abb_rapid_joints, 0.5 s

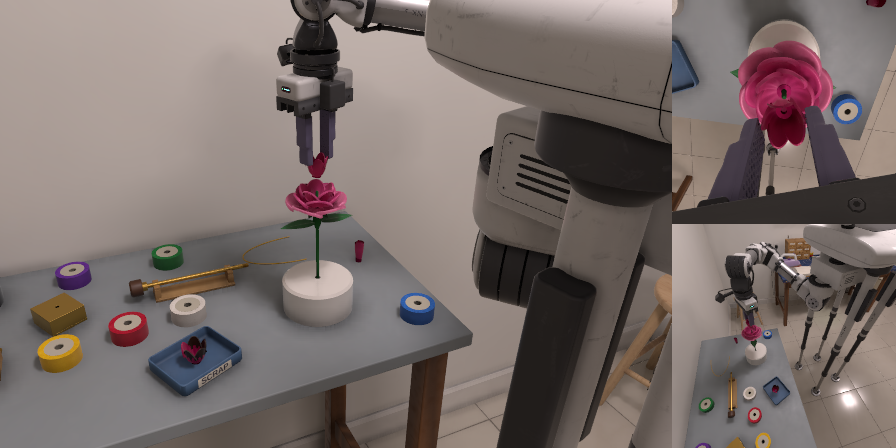R joints 66 113 -67 116 -59 99 -130, 619 -4 283, -1 0 -100, 12 -99 0, 32. Torso joints 598. Base. Camera -34 492 588, 69 -56 -46, -63 -78 1
MoveAbsJ [65.8,113.2,-67.0,115.6,-58.6,99.1,-129.9], vmax, fine, tool0;
g_MoveTo 32.3;
Set_torso [598.0];
Set_base [0.0,0.0,0.0];

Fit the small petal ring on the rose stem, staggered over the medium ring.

MoveAbsJ [66.2,112.3,-69.7,117.9,-60.4,96.4,-129.5], vmax, fine, tool0;
g_MoveTo 32.0;
